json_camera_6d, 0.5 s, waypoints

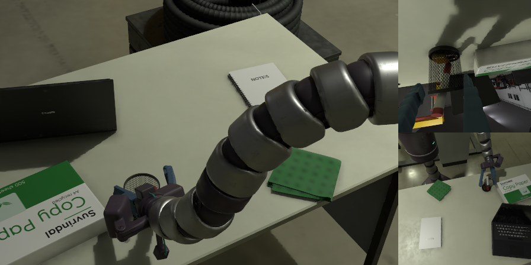R -174 136 1407, -49 -11 86, -83 36 -43, 108. Camera 1127, 2 -74 -67
{"arm": {"position": [-0.174, 0.136, 1.407], "rotation": [0.262, 0.926, 0.270, -0.830, 0.359, -0.426], "gripper": 0.108}}

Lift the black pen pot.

{"arm": {"position": [-0.174, 0.166, 1.433], "rotation": [0.263, 0.926, 0.271, -0.830, 0.361, -0.426], "gripper": 0.108}}
